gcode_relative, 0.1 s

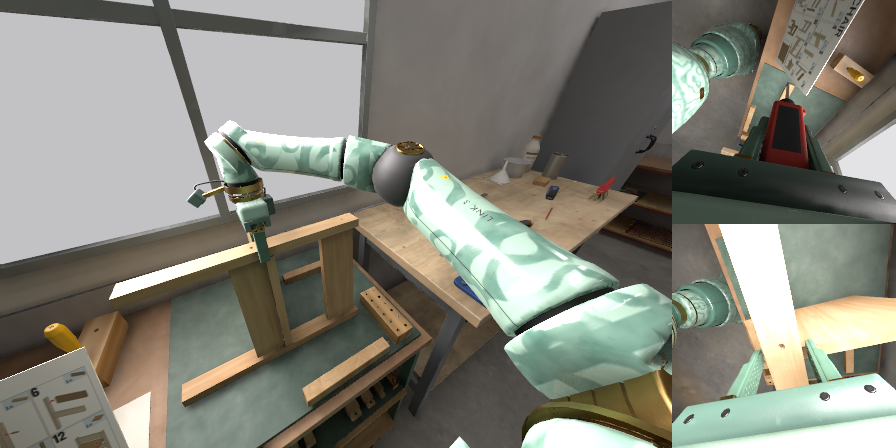R 548 -103 350, -9 -1 -100, 100 -1 -9, 58. L 450 280 527, 6 -27 -96, 98 20 0, 42. Base. Head -31 32. Camera 132 -46 656, 73 -44 -53, -51 -86 0

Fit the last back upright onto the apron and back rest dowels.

T1 G91 G1 X0.9 Y1.1 Z10.8 A0.2 B-0.1 C0.0 S57.6
T2 G91 G1 X0.0 Y0.0 Z0.0 A0.0 B0.0 C0.0 S31.9
